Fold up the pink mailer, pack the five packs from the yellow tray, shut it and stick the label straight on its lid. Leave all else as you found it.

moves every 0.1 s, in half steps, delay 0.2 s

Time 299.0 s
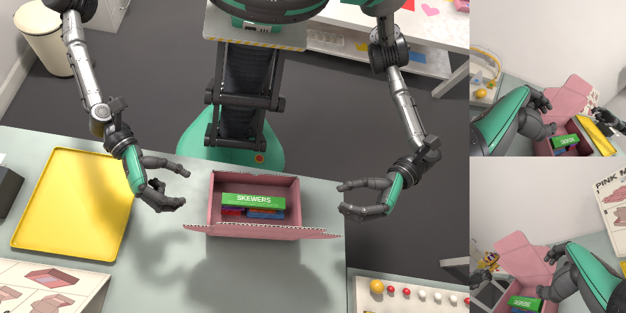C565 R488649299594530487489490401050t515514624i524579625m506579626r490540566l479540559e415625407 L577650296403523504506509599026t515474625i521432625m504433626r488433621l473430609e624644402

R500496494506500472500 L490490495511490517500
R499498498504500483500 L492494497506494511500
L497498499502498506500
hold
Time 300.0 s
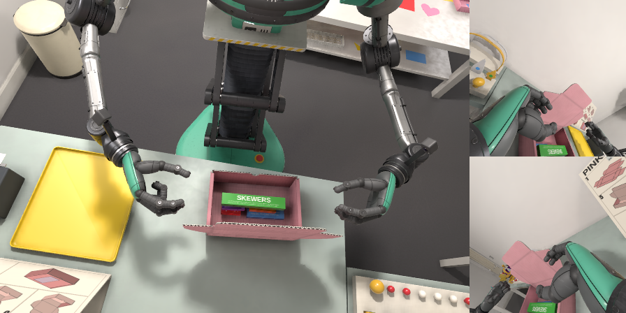C565 R488648298599507489489500401050t515514624i524579625m506579626r490540566l479540559e423635408 L575648295400507497497500600026t516473625i521431626m504433626r488433621l473430609e621647404

Lt517442457i504455476m501437479r496439482l489457483
L500498500t494455465r496448474l491459477
Lt487475480i501491491l496479485
Lt490490493i501495494m500490490l499492493
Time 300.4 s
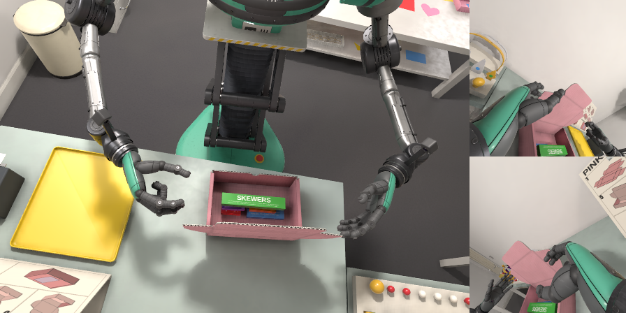C565 R488648298599507489489500401050t515514624i524579625m506579626r490540566l479540559e423635408 L575648295400507497497500600040t571423594i526367607m504368619r485384619l465403605e621647404

Lt494497499r500497496l499496496
Rt507503501i500505500m500501500 L500500500
Rt533520497i502524497m500514502r500499508l500499502
Rt551542484i502544488m500541498r498512538l499501519 Lt500500499l500499498
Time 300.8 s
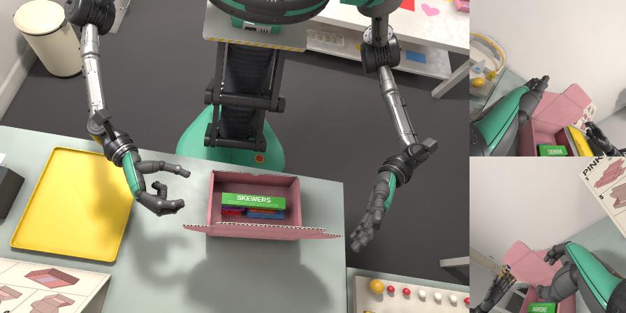C565 R488648298599507489489500401050t515514624i524579625m506579626r490540566l479540559e423635408 L575648295400507497497500600029t557397575i527357597m505348603r482356598l460379588e621647404

Rt546561466i502549480m499560485r493557553l492525542
Rt515567455i501536480m498552479r492600524l483569534 Ll500500499
Rt489552463r494590493l481581504
Rt484528480i500507493m499512490r498550478l486557484
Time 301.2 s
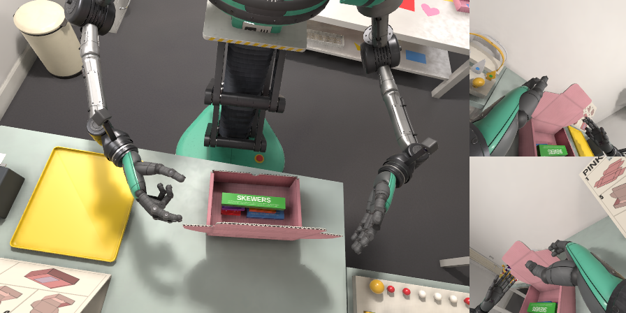C565 R488648298599507489489500401053t566552611i526621615m506619624r488552606l478541581e423635408 L575648295400507497497500600030t555396574i527357597m504347602r482355597l460377585e621647404

Rt492510492i500504495m500506494r500514489l497522485 Lt500499500
Rt496503499i500504495m500505495r500505495l501505495
R510498486500498500500t497502500i500504496 L491498488500502500500
R521500466500492500500t497501501 L475498469500508500500
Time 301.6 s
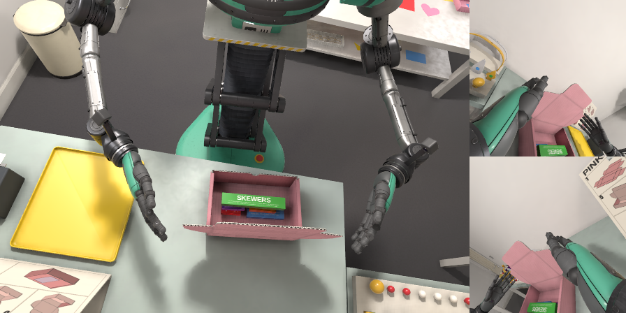C565 R488648298599507489489500401027t558602574i526640601m505650605r482643600l459621587e423635408 L575648295400507497497500600030t556396574i527357597m504347602r482355597l460377585e621647404

R538500458500490500500l500499501 L460500462500510500500t501500500
R550500464500490500500t501500500l499502497 L447502467500508500500
R555500481500496500500l499503496 L444500487
R554500501500502500500t499500500 L446498505500498500500
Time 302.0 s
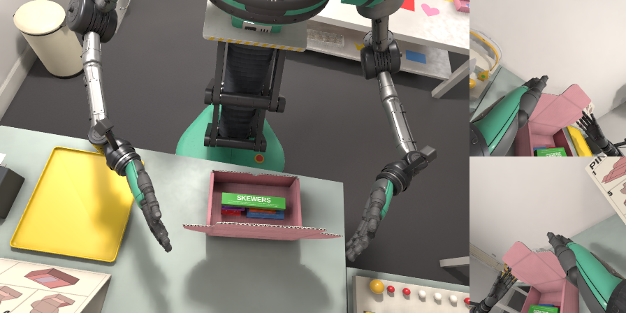C565 R492648293600507493493499400029t556604575i526644597m505653602r482645597l461620589e425637401 L570648290400507502502500600029t556396574i527357597m504347602r482355597l460377585e619647397

R548498514500510500500 L453498516502490499500t498500501e497504525
R539500517501514502500 L462500519502484499500
R531500514501518502500 L470500516499482498500
R528500511500518500500l500502497 L473502512500482500500l500501501
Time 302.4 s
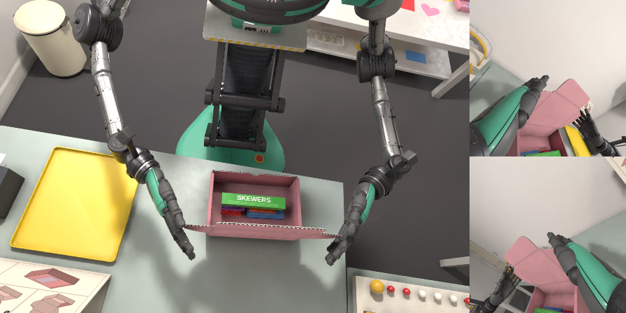C565 R503648291600507493493499400029t555604574i526644597m505653602r482645597l460621588e429639398 L559648289400507501501500600030t557397574i527357597m504347602r482355597l460377585e616649397

R529498508499518498500l500502497 L472500511500482500500m500501501
R531498510499518498500 L470500511501484502500m500502502
R533496509499516498500i501501499l501500498 L467500510501486502500l501501501
R535496508499514496500 L465500509501486502500r500501501
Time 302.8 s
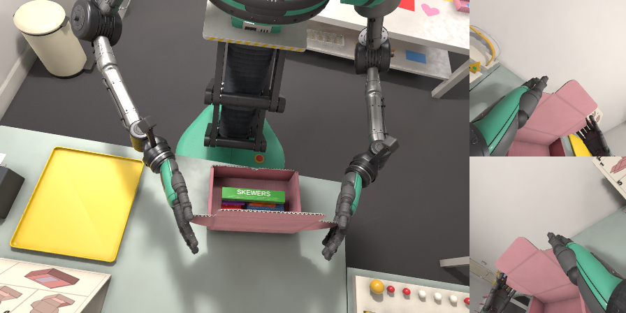C565 R507648292597508479479499402029t555604574i526644597m505653602r482645597l460623585e427638401 L555648291401508486486500599030t555396575i527357597m504345600r482355597l460378585e616649404

R535496502499514496500i500500499l502499500 L465502505501486502500m500502503l501500501
R530498499500514496500i499499501l502497502 L475502501501484502500m500502503r500501502l500500501
R525498497501516497500l501500498 L478502500501484502500i500500501r500500501
R523498500499516498500i499500499l500501496 L478500500501482502500m500500501r500499500l499499500e456516519
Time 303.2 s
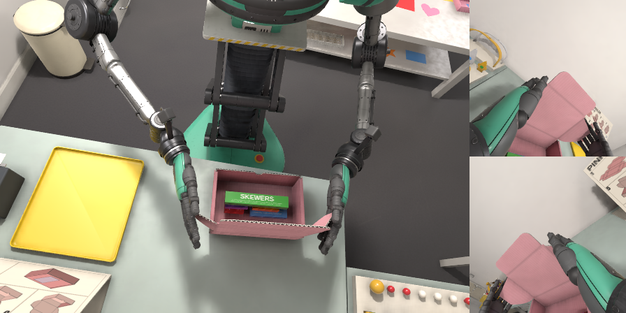C565 R512648293594508466466499406030t555604574i528644596m505653602r482645597l460623585e425636399 L550648292404508474474500597029t555396575i527357597m504347602r482355597l461378586e615650408

R521498499499518498500i499501498l499503494 L478500500501482502500m500499499e436520524
R523500498499518498500i499502497l500502495 L478500500500482500500i499500500m500499498r500499499
R523500498499518498500l500500499 L478502498500482500500m500504504r500503503
R525502497501516497500i499502496l500501501 L475502497502484499500m500500499r500500499
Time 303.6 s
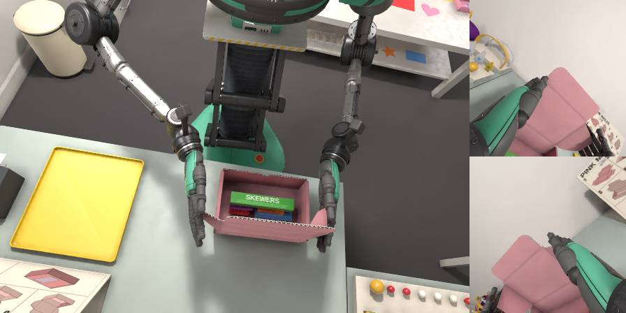C565 R515648292589508454454499411029t555604574i527642599m504653602r482645597l460623584e427637396 L547648292408507462462500592031t555396575i527355595m504347602r482355597l460377585e606653413

R524502495502514499500i499502496l499501501 L475502497503484501500i500501501m501504504r500500499
R521504494502514499500i499503495r501499501l500498503 L476504494503486501500i500502502m501500498e428500512
R515504494501510497500i499503494 L481504494502492499500
R509504496501504497500i499504493 L490502495500498500500i500502502m500498496
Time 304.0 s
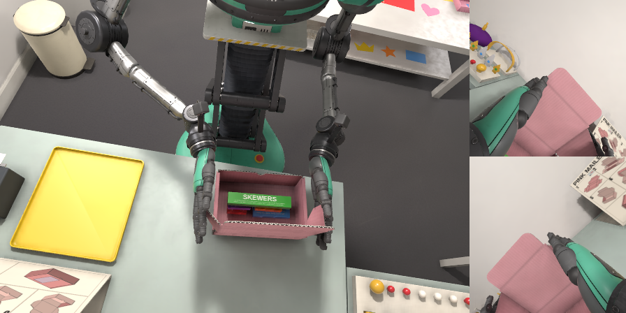C565 R518647291582507443443499418029t555604574i527642599m504653601r482645597l460626582e432640395 L544647291414507449449501586030t555396575i527355595m504347603r482356598l460377585e587655418

Ri498504492l500499501 Lm500498496l500501501
Rl500499501 L496502500m500499496
Ri499504492 Lm500499495
Ri501500500r499500500l500499501 Lm500499497l500499499
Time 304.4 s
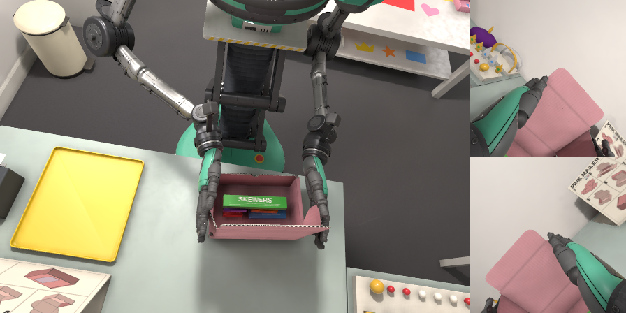C565 R520647291579508439439499421031t555604574i527646594m504653602r483644598l460622585e435642395 L542648290416507446446501584029t555396575i526357598m505348604r482355597l460377586e582655419

Ri501498504l500499501 Lm500500501l500499498
R500500500i501496506 L502502499m500499501l500500499
R488500507500492500500i500498504 L519502506502506499500m500501502e552502495
R472500517500482500500i500497504 L541500512500514500500e614496491
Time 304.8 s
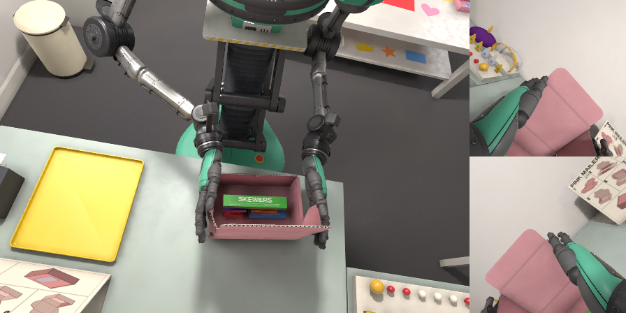C565 R520648291579508439439499421031t555604574i527647591m505653602r482644598l460622586e435642395 L542648290416507446446501584030t555396575i527357597m505346600r482355597l460377585e582655419

R464500522500478500500i500498503l500500501 L553500516500518500500l500500501e651482486
R464500524499480498500l500502499 L558498517500520500500i500499500
R466500523499480498500l500501499 L556496517500520500500i500499499
R465500522500480500500l500501499 L548496520498520501500
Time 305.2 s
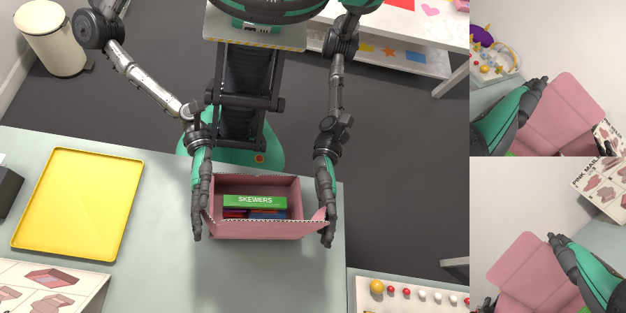C565 R516648294585508447447499415030t555604574i527644596m505653602r482644598l460621586e428638398 L549648292412507453453500588029t555396575i527358598m505347602r482355597l460377584e600654418

R467500521500480500500 L539498524498518501500
R469500520500480500500 L538504526500518500500i500501500e644354429
R472498521500480500500l500501499 L535504530502518499500i500501500e603364438
R464500524500478500500e575566591 L525502538502518499500i500497496e566388454
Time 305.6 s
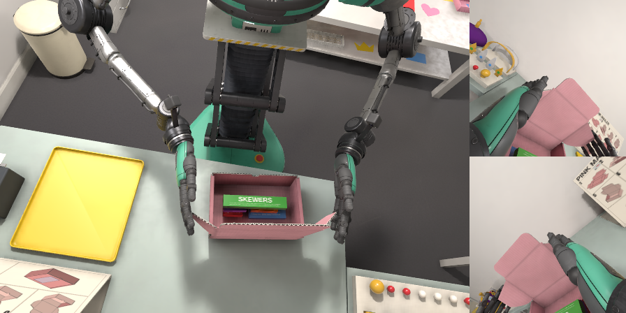C565 R509648299591507460460499409029t555604574i527643597m505653602r482644598l460623585e422634404 L558648297407507465465501594028t555396575i526359600m505347602r482355597l460377585e636635408

R459508528502478499500e580564583 L514502542500518500500e541420472
R480506527500482500500e550534547 L489500534
R515500518e516510509 L463502520
R541498512500498500500 L447500513500498500500
